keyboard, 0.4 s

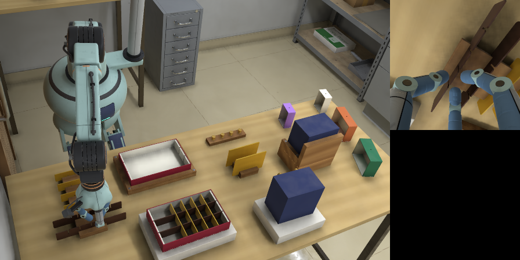R -180 1016 705, 0 100 -1, -42 1 91, 20, tips 0 -19 146, 15 9 146, -15 9 146. Camera 1067, 7 68 73, 100 -10 0

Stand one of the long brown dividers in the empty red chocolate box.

> f12
